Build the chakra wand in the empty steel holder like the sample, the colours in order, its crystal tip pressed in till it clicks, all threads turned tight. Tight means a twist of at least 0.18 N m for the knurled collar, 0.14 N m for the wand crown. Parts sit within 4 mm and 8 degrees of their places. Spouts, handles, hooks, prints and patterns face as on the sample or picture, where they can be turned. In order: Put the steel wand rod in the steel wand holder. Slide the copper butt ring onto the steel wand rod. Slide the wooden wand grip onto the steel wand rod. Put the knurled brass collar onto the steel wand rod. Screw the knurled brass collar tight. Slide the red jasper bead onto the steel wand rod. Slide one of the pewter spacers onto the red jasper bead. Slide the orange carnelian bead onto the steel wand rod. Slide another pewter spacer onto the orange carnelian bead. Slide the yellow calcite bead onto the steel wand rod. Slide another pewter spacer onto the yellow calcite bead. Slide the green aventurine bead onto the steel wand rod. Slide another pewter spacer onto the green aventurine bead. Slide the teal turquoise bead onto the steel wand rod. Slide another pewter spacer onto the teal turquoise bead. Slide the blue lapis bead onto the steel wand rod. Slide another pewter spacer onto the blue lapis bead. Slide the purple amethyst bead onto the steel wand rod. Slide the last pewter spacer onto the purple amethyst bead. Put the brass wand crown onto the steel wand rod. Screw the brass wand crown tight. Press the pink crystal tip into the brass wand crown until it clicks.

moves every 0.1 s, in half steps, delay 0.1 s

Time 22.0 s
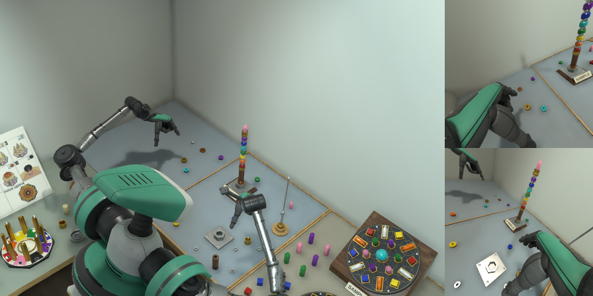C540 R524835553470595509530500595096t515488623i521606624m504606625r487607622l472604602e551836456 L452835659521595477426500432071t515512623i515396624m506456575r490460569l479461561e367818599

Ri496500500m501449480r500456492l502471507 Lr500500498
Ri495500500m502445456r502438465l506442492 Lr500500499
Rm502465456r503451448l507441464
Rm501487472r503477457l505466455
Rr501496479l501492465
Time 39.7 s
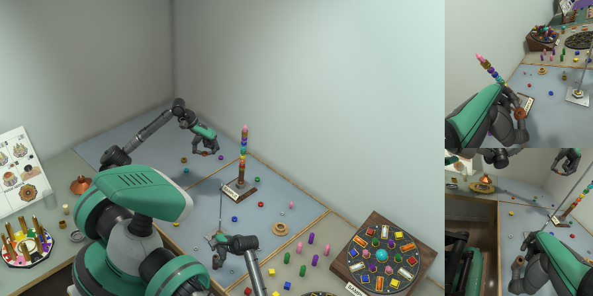C540 R504859522470595493478500598025t516519606i516574608m507544574r490540566l478539560e542841424 L494817612500598478400500501014t517477607i518442608m506455563r490457556l478458550e411826610

L512454420497538500500
L515454418499538501500
L516452413499538501500e551468493
L520456406497538500500e545458493
L524460402497538500500e551462487
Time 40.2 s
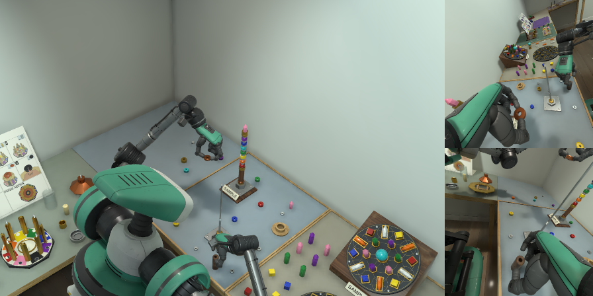C540 R504859522470595493478500598025t516519606i516574608m507544574r490540566l478539560e542841424 L498805590492597479406500535014t517477607i518442608m506455563r490457556l478458550e424818609

L528468400497536500500
L533476399499532499500
L533490407500526500500
L530502424499520501500
L524510448497514500500
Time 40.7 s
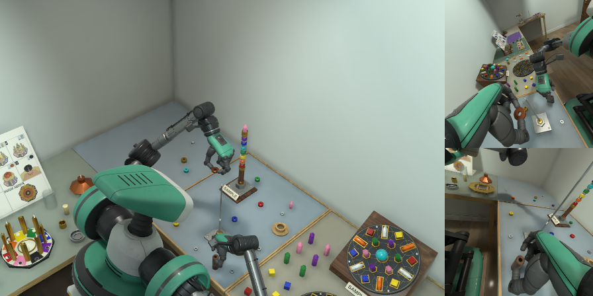C540 R504859522470595493478500598025t516519606i516574608m507544574r490540566l478539560e542841424 L505799567486597481419500559014t517477607i518442608m506455563r490457556l478458550e438814604

L516514471499508499500
L508510486
L504506493
hold
L500502500
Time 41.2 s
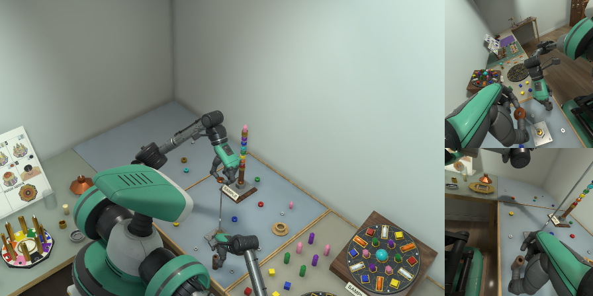C540 R504859522470595493478500598025t516519606i516574608m507544574r490540566l478539560e542840424 L509802559485597482424500565014t517477607i518442608m506455563r490457556l478458550e443815601

hold
hold
L500498500500502500500
hold
hold
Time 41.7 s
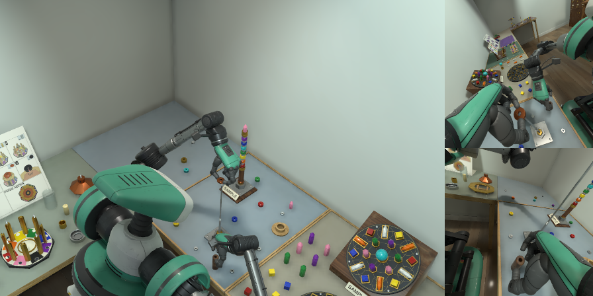C540 R504859522470595493478500598025t516519606i516574608m507544574r490540566l478539560e542840424 L509802559485597482424500565014t517477607i518442608m506455563r490457556l478458550e443815601

hold
R501502501 L501500499i501504498l500500501
R502506504 L503502497m500500501r500500501
R502508504 L504506496t500499499
R503508506501498499500 L503508497m500500502r500501501
R503508506 L500510500i500504499r500501501l501501501
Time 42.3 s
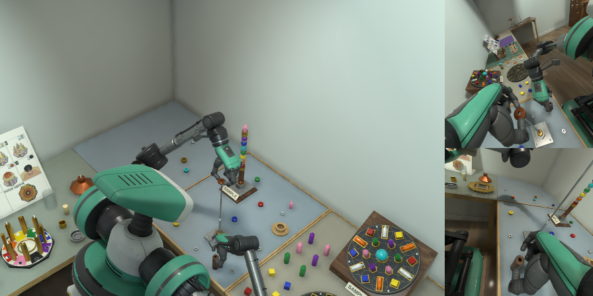C540 R505860523470595493478500597025t516519606i516574608m507544574r490540566l478539560e542841425 L510803558484597482424500565014t517477606i519442608m506455564r490457557l478458551e443815601

R500508506i500499500 L499510501
R500508506t500501500 L500510500m500500501r500500501
R503508506t501500500 L500510500l500500501
R503510503t500501500i500499500 L500508500
R501510501t500503499i500497499m500500498r500501498l501501498
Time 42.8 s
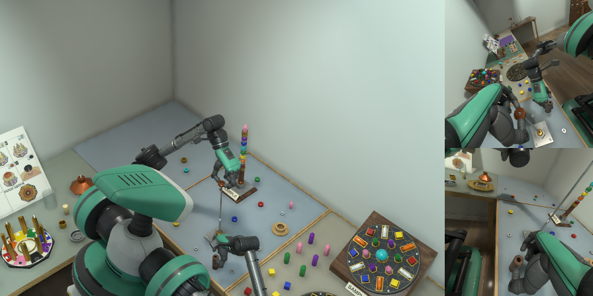C540 R506863524470595493477500597024t517520606i517573608m507544574r490540566l478539560e542843426 L510806559484597482424500565014t517478606i518442609m506455565r490458558l478459553e443817601

R500510500m500500497r500500497l501500497 Lm500501501r500500501
R500510500t500501500i500499500m500500501r500500501l501500500 L499498499
R499510499r500500502
R499510499r500500502l500500502
R500508500
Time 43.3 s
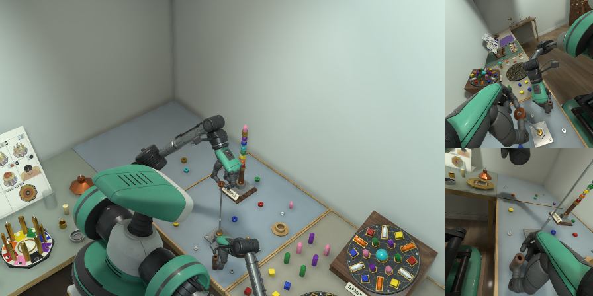C540 R506865524470595493477500597021t516522606i517571607m507544574r490540566l479539559e541843425 L510806558484597482424500565014t517478606i518442609m506456566r490458559l478459553e443817601

R500504500
hold
hold
R500498500t500501500i500499500 L499510499499500501500
Rt501505500i501495500 L499522499497500503500
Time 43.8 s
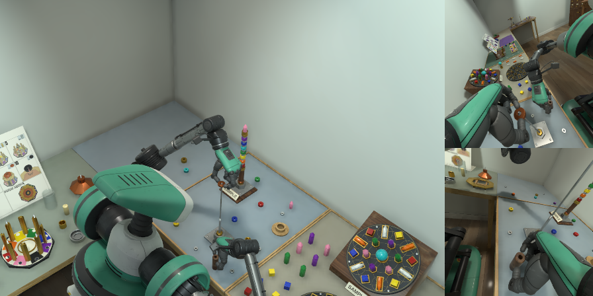C540 R506866525470595493477500597021t516522606i517571607m507544574r490540566l479539560e541844425 L510806558484597482424500565014t517478606i518442609m506456566r490458559l478459553e443817601

L500540500496500504500
Ri501495500 L500552500493500504500
Rt500502500i500496500 L500566500493500504500
Rt500502500i500496500 L499576501494498503500e475544506
Rt500502500i500496500 L497580500497500503500e472542506
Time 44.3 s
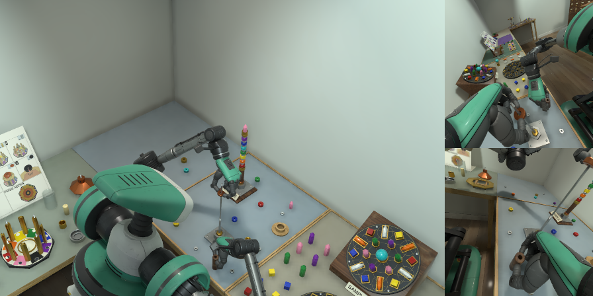C540 R506866525470595493477500597012t517527606i518565607m507544574r490540566l479539560e541844425 L510820558481595477424500565014t517478606i518442609m506456566r490458559l478459553e440825602

Rt500503500i500495500 L499580499
Rt500499500i500499500 L501580499
Rt500501499i500499499m500500498r500500498l500500498 L500580500
Rm500500497r500500497 L499580499
Rt501504499i501497499m500500497l501500497 L499580499
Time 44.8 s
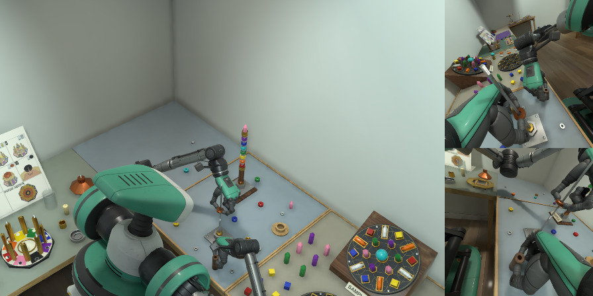C540 R506866525470595493477500597010t517528606i518563607m507544573r490540565l479539558e541844425 L510843558480595477424500565014t517478606i518442609m506456566r490458559l478459553e432839602

R499494499m500500497r500500497 L499580499
R500488500m500500497l501501498 L500580500
R500470500500498500500t500502499i500497499r500501498 L500572500
R503452503500494500500m500500498l500501499e513490521 L500562500e479520496
R504428507500490500500r500501498l500501499 L500548500
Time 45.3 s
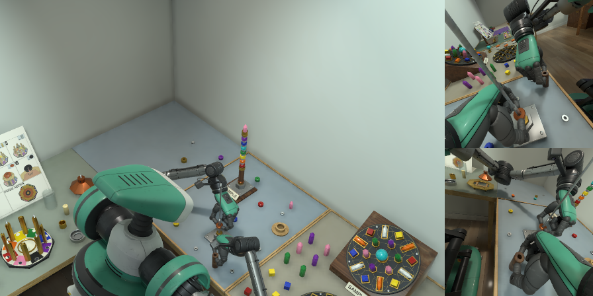C540 R506860525470595493476500597009t518530606i518563608m507544569r490541562l479540556e543843427 L510863558480595477424500566014t517478606i518442609m506456566r490458559l478459553e426847601

R507412510500488500500 L500534500
R510402515500486500500l500500499 L497522500
R512400519500484500500i501496498m500500499 L499510501i501503498
R511400524500482500500l500500499 L500502500t500499500i500501499
R509400528500480500500r500501499 Lt500501500i500499500
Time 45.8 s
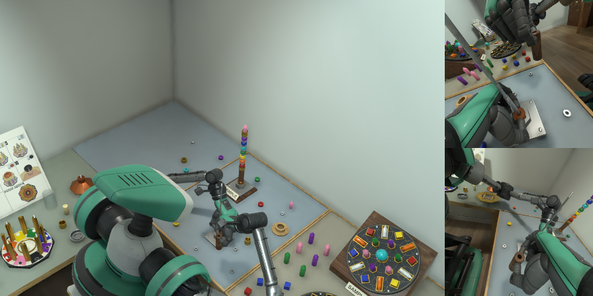C540 R509836529472595489463500593009t518530606i518563608m507544567r490541560l479540554e549839446 L510869558480595477425500566014t517478606i518441609m506456566r490458559l478459553e425849600

R508400532500480500500m500500499 Lt500502500
R508400535500480500500 Lt500501500
R505402538500480500500 L503498506500498500500t500501500i500499500
R504404542500482500500 L506496511t499504500i499496500
R503410549500484500500e494420574 L510492521499496499500t498508503i498488499m500500503r500501503l500501502
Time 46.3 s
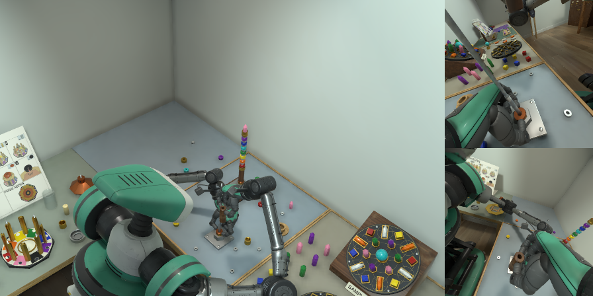C540 R510812537474595484448500586009t518530606i518563608m507544566r490542559l479541554e552829467 L510868559480595477424500565016t517479606i518440609m506456566r490458559l478459553e425849600

R500412555500486500500e489410564 L511484529499494499500t499505501i498487499m500500506r500502503l501501504
R497416561500488500500e479414563 L501466542500488500500t500501500m500500506r500502504l500500503
R495426567500490500500e472416556 L486446553501484501500t501497498m500500505r500502503l500500503
R493450560e473434543 L469430559500480500500t501496499r500500502
R491474547 L452430559500476500500t500496499r500500502
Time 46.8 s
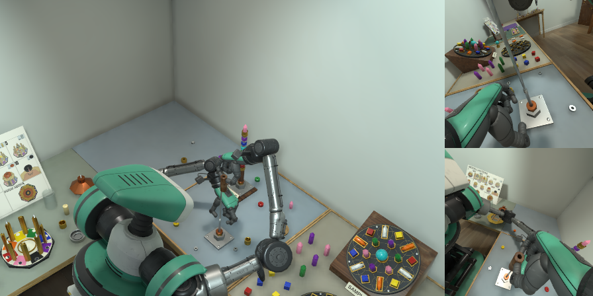C540 R510790554476595480438501579009t518530606i518563608m507544566r490542559l479541554e546804487 L509858571483595474417500556026t516483607i516426608m506456573r490460564l478460557e421844604

R492496531 L445434564501472501500t500497500m500500501r500500502l501500501
R494506521 L441442568501470501500r500500502
R496508510 L441454577500468500500
R496504504 L443468584500468500500l500501501
L447484591499468501500
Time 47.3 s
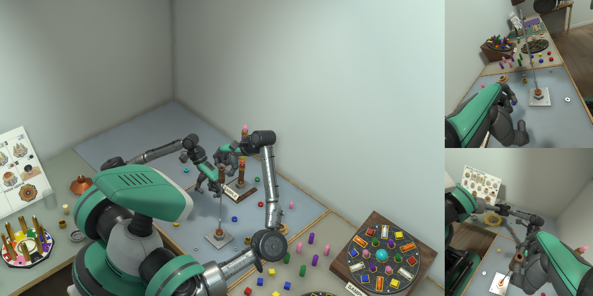C540 R508791559476595481439501579009t518530606i518563608m507544566r490542559l479541554e544803490 L496845587491595471406501533023t516480607i516426608m506456574r490460566l479460558e406839607

R500500500 L453496596500466503500e429476499
L458508600500464503500
L460514600500464500500
L465520599500466500500
L467526599501468501500
